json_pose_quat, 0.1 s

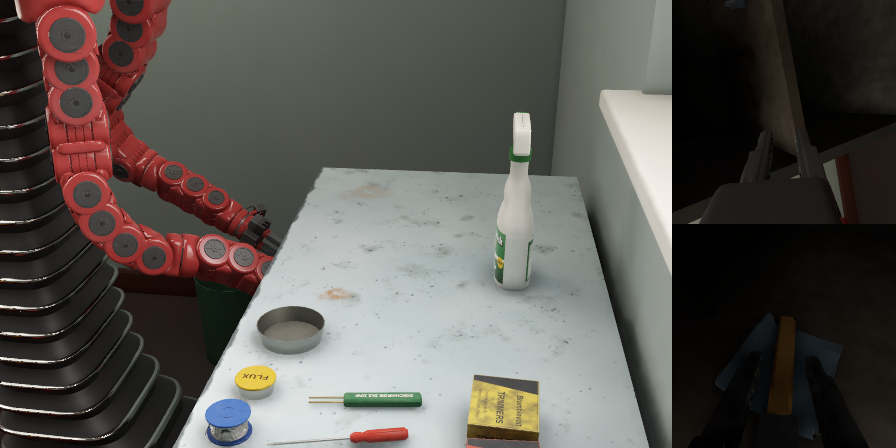R 599 -99 641, 82 -5 -56, -5 -100 0, 42. L 410 173 676, 86 -18 -47, -46 10 -88, 20. Camera 801 -1465 1526, -16 90 -41, 99 17 -2
{"right": {"position": [0.599, -0.099, 0.641], "rotation": [0.014, 0.884, -0.023, 0.467], "gripper": 0.042}, "left": {"position": [0.410, 0.173, 0.676], "rotation": [0.324, -0.539, 0.667, -0.400], "gripper": 0.020}}

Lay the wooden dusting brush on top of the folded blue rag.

{"right": {"position": [0.596, -0.098, 0.642], "rotation": [0.014, 0.882, -0.023, 0.471]}}
